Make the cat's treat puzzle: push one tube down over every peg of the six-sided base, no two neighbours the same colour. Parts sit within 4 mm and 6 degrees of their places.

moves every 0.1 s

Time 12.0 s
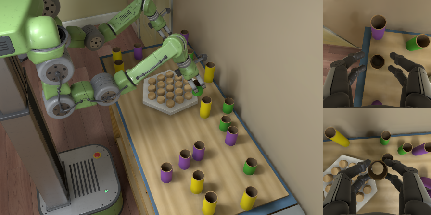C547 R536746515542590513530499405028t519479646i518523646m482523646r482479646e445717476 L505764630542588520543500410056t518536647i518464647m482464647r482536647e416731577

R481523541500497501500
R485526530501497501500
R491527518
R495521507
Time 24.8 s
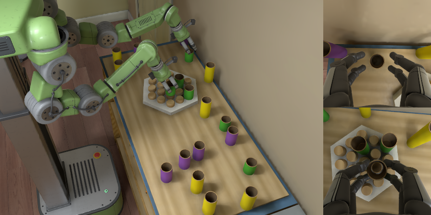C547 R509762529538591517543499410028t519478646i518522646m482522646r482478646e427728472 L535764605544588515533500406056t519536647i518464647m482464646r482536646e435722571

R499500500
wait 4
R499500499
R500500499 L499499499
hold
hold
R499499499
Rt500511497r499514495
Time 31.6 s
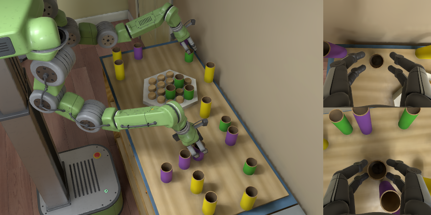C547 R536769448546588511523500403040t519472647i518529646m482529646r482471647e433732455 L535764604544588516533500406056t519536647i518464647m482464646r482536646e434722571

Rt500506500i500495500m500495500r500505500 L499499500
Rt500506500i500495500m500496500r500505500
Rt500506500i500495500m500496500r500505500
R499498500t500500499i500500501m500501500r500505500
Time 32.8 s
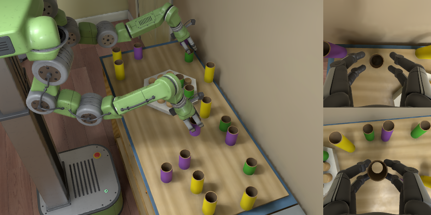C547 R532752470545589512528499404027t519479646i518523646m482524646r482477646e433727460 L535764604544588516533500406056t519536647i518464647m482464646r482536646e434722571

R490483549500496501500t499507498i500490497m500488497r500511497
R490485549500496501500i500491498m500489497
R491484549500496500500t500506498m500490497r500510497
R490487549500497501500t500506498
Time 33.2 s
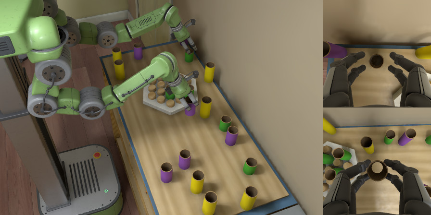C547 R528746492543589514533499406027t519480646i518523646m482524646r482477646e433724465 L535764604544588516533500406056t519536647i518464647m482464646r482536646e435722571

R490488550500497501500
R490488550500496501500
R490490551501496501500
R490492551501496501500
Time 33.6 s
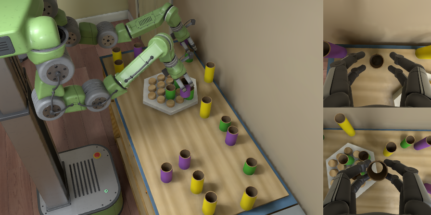C547 R523742514541590516538499407027t519480646i518523646m482524646r482477646e436721472 L535764604544588516533500406056t519536647i518464647m482464646r482536646e435722571

R490494550500496501500
R490497548500496500500
R492504539501497500500t499507498i500489497m500487497r500512497
R494510527501498500500t499508497i500487496m500486496r500514496
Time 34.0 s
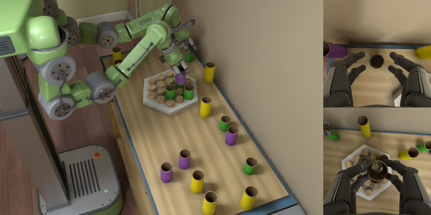C547 R520742534539590517542499409027t519480646i518523646m482524646r482477646e439719480 L535764604544588516533500406056t519536647i518464647m482464646r482536646e435723571

R496511513t500509497m500485495
R498510503t500506498i500492498m500490497r500510497
R499507499
R500504499
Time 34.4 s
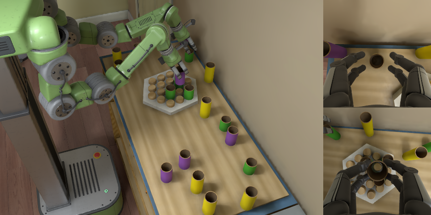C547 R519746536539590518543499410027t519480646i518523646m482524646r482477646e439721481 L535764604544588516533500406056t519536647i518464647m482464646r482536646e434723571

hold
hold
R499499499
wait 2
R500502500498500502500
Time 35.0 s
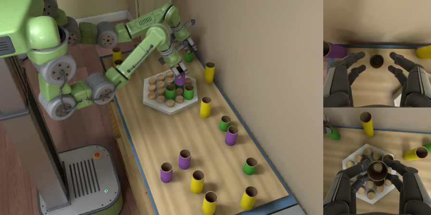C547 R519747536539590518543499410027t519480646i518523646m482524646r482477646e439721481 L535764604544588515533500406056t519536647i518464647m482464646r482536646e435723571

R500506500496500504500
R500513500
R499519500
R498522499
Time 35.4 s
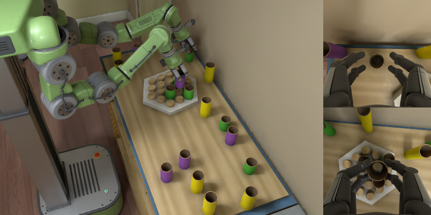C547 R520752536536592515543498410027t519480646i518523646m482524646r482477646e440722482 L535764604544588515533500406056t519536647i518464647m482464646r482536646e435723571

R499521499
R499518499 L499499499
R499514499
R499513499
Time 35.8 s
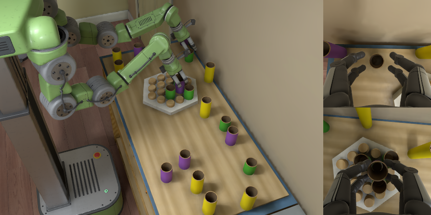C547 R520760536536592515543498410026t519480646i518522646m482523646r482478646e439725481 L535764604544588516533500406056t519536647i518464647m482464646r482536646e435723571

R499514499
R499513499i500490497m500490498
R499514499t499506498i500488496m500489497r500510497
R499511499t499508498i501487496m501487497r501512497
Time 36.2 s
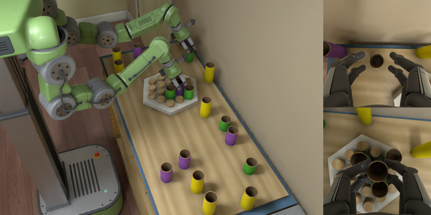C547 R519765536536592515543498410025t519481646i518522646m482523645r482479645e438727481 L534764604544588516533500406056t519536647i518464647m482464646r482536646e435722571

R499507499499500500500
R500503500
R500499500
R500498500m501487496
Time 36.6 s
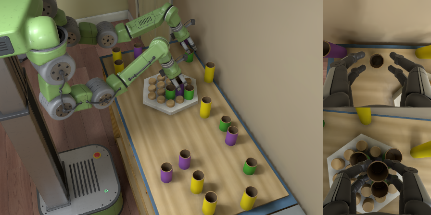C547 R519765536536592514543497410025t519481646i518522646m482523646r482479646e438727481 L535764604544588515533500406056t519536647i518464647m482464646r482536646e435722571

Ri501486495m501487496r501513496
R500498500
hold
Rt500505498i500489496m500490497r500509497
Rt500502499i500496499m500497499r500503499
R500497500t500499500i500501500m500501500r500499500
R500496500t500499500m500501500r500499500
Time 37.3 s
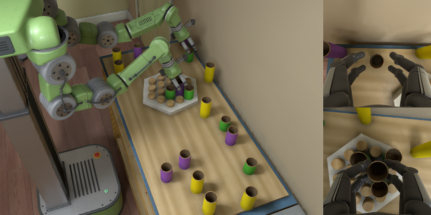C547 R519765536535592514543497410026t519480646i518523646m482524646r482478646e438727481 L535764604544588516533500406056t519536647i518464647m482464646r482536646e435722571

R500496500t500498500i500502500m500502500r500498500
R500494500t500497500i500503500m500502500r500498500
R500490500t500491500i500506500m500506500r500494500
R499481500t499486500i500512500m500512500r500487500
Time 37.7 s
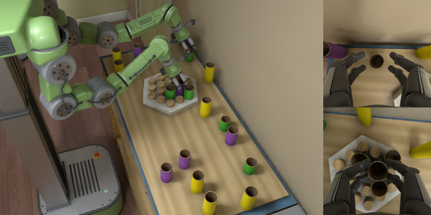C547 R520763536536592514543497410035t519476646i518526646m482528646r482474646e438726481 L535764604544588515533500406056t519536647i518464647m482464646r482536646e435722571

R500474499t499488500m500513500r500487500
R504473494i500506500m500507500r500493500
R509476486500501500500m500501500
R517481475501502499500r500500501
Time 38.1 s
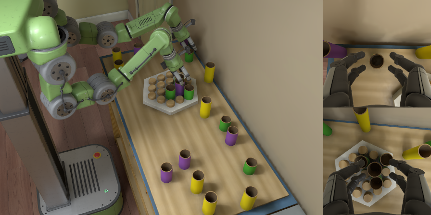C547 R522752533536592514542497409055t518464646i518536646m482538646r482463646e441722482 L535764604544588515533500406056t519536647i518464647m482464646r482536646e435723571

R525486465501503499500m500498501
R528491460501503499500
R529494459501504499500
R529496459501504498500
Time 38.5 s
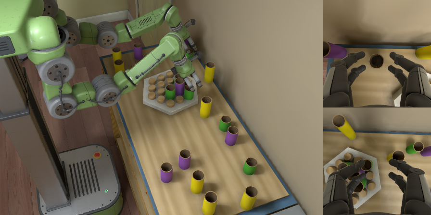C547 R534747517538591514538498408055t518464646i518536646m482536647r482463647e446720477 L535764604544588515533500406056t519536647i518464647m482464646r482536646e435723571

R530497459501504498500
R530498459500503498500
R529500459500503498500
R529502459501504498500
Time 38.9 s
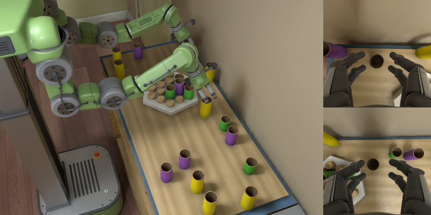C547 R548747499541590513533499406055t518464646i518536646m482536647r482463647e453719471 L535764604544588515533500406056t519536647i518464647m482464646r482536646e435723571

R529502459501504498500
R529503459501504498500
R529505460501504498500
R528507461501503498500
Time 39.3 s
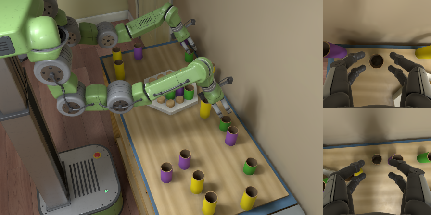C547 R562749481543589512528500404055t518464646i518536646m482536647r482463647e461717465 L535764604544588516533500406056t519536647i518464647m482464646r482536646e434723571

R527510463500503498500
R521514470500503498500
R514517479
R506515490500501499500
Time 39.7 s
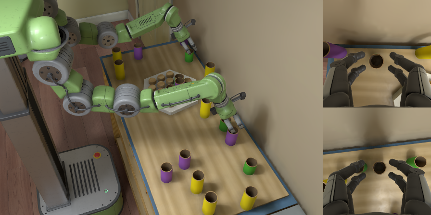C547 R571754469545589511524500403055t518464646i518536646m482536647r482463647e468716460 L535764604544588516533500406056t519536647i518464647m482464646r482536646e434723571

R500511498
R498506501
R499503501
hold
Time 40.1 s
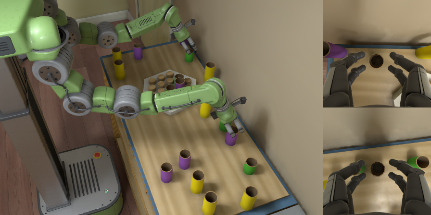C547 R572759467545588511524500403055t518464646i518536646m482536647r482463647e467717460 L535764604544588516533500406056t519536647i518464647m482464646r482536646e434723571

hold
hold
R498509500t500504501i500495501m500495500r500505500
R499519500500501499500
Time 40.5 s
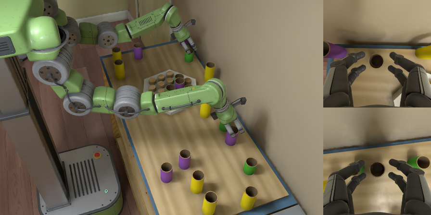C547 R572761467545588511524500403054t518465646i518535646m482535647r482464647e467718460 L535764604544588516533500406056t519536647i518464647m482464646r482536646e434723571

R499520500t500505500i500495500m500495500r500505500
R499515500t500505500i500494500m500494500r500506500e500501500 Le502500501
R498511500t500505500i500494500m500494500r500506500
R498506500t500505500i500495500m500494500r500506500
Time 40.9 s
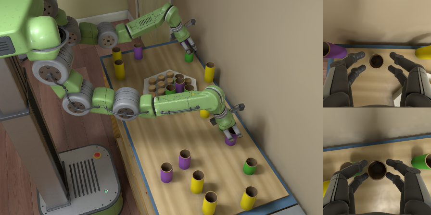C547 R572768467546588511523500403040t518472647i518528647m482528647r482471647e466720460 L535764604544588516533500406056t519536647i518464647m482464646r482536646e435723571

Rt500505500i500494500m500494500r500506500
R499500500t500505500i500494500m500494500r500506500
Rt500502500i500494500m500499500r500506500
R499498500t500503499i500496498m500495498r500505498
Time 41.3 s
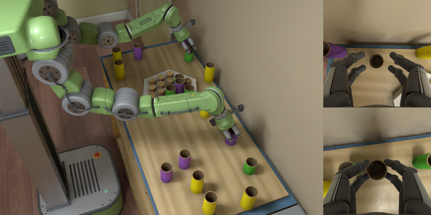C547 R572769467546588511523500403032t518475647i518523647m482524647r482476647e466720460 L535764604544588516533500406056t519536647i518464647m482464646r482536646e435723571

R499492500t500507497i500490496m500489496r500510496
R499483501t500511496i500485494m500483494r500515494
R498470502i500485495r500516495
R496460505500499500500
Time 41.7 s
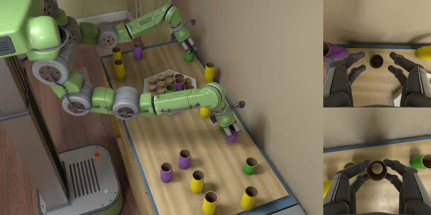C547 R572762467546588511523500403029t518477646i518522646m482523646r482477646e466718460 L535764604544588516533500406056t519536647i518464647m482464646r482536646e435723571

R490458518500498501500
R484463531500497501500
R480471540500496501500
R478478544499495501500
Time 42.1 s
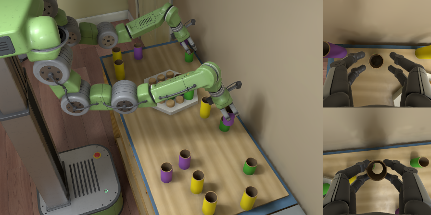C547 R566747479545588513527500404029t518477646i518521646m482523646r482477646e464714464 L535764604544588516533500406056t519536647i518464647m482464646r482536646e435723571

R477482547499495501500
R477486548500495501500
R477489547500495502500
R477490547500495502500
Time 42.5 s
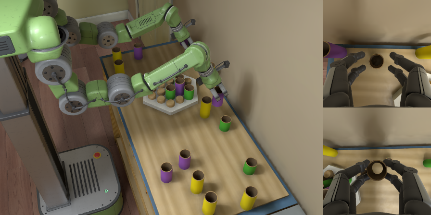C547 R557740500543589515534499406029t518477646i518521646m482523646r482477646e460713472 L535764604544588516533500406056t519536647i518464647m482464646r482536646e435723571

R477492548500495501500
R476493548500495501500
R476495548500495501500
R476496548500495501500
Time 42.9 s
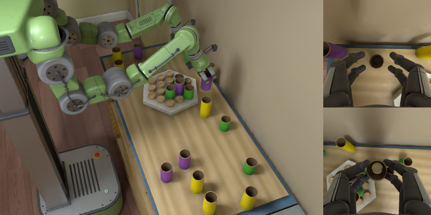C547 R546738521540590518541499409029t518477646i518521646m482523646r482477646e456712480 L535764604544588516533500406056t519536647i518464647m482464646r482536646e435723571

R476498548500494501500
R477500547500494501500
R477503547500495501500
R477507546500495501500
